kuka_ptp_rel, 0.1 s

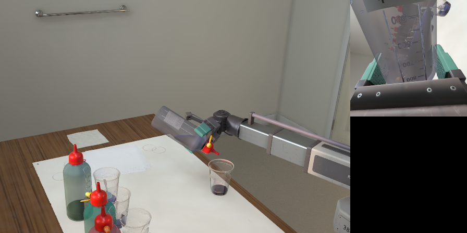R joints 71 125 108 86 -97 -28, 416 -523 197, 90 42 -7, 15 -45 -88, 82. Torso joints 543. Base. Camera 1128 617 876, -44 -80 -40, -88 47 3

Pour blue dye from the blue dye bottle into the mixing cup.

PTP_REL {A1 0.08, A2 -2.3, A3 -2.3, A4 0.77, A5 -0.06, A6 -3.73}
GRIP(78.0)
